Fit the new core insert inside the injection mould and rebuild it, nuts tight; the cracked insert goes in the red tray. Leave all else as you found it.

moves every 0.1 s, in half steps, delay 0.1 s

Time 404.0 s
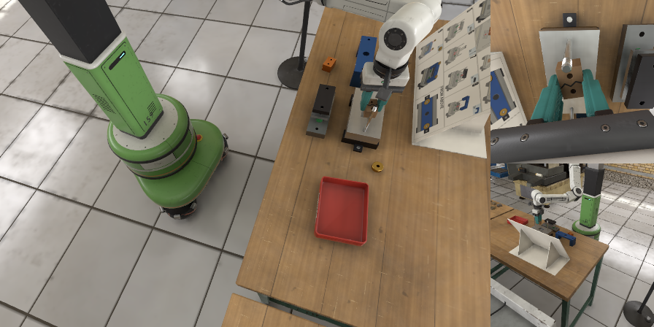C560 R577654380500600500401500516030e526603446

R498404496500502500500e530448512
R492426479500516500500e533446504
R484450459500534500500e532456487
R473476431500554500500e530472464
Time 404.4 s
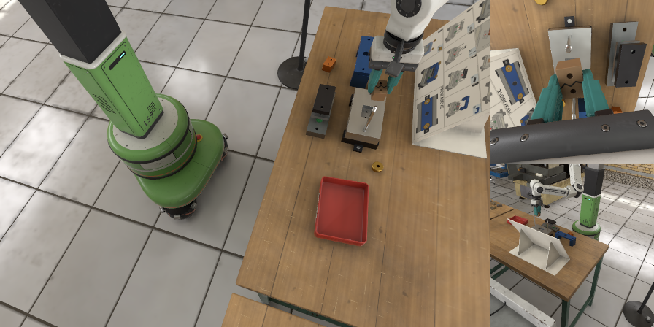C560 R575639376500600500404500528030e532593446

R468494413500570500500e529480447
R461518397500582500500e525488431
R458538388500590500500e520496420
R454554386500592500500e512502413
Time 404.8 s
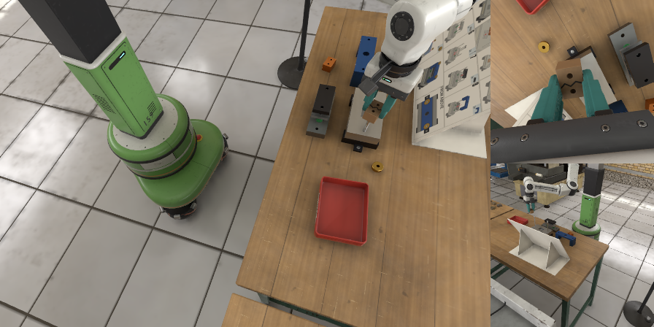C560 R567642356500600500434500575030e537590433

R456564389500590500500e507504410
R458568391500588500500e499512405
R460568392500586500500
R460562399498582499500
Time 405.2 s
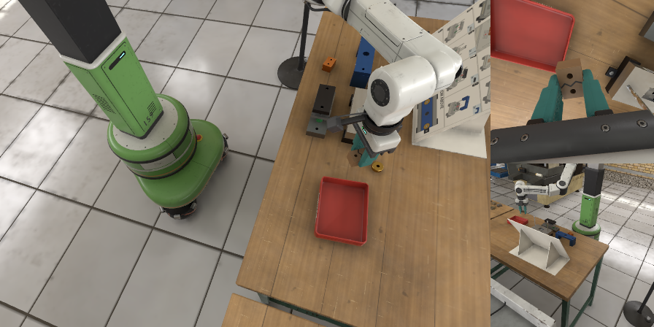C560 R558656333500600501492499600030e538592412

R464556411498572499500
R473554431498556499500
R483550452500540500500
R492532476500520500500
